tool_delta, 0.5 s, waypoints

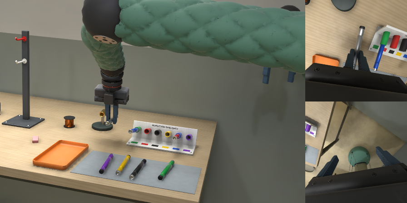R 457 238 1317, 0 100 0, 88 0 48, 110. L -113 421 1296, 2 99 15, 99 0 -15, 13. Camera 509, 2 26 97, 100 -7 0

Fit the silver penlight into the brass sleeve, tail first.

R500500500500500500500 L541430531501511495487
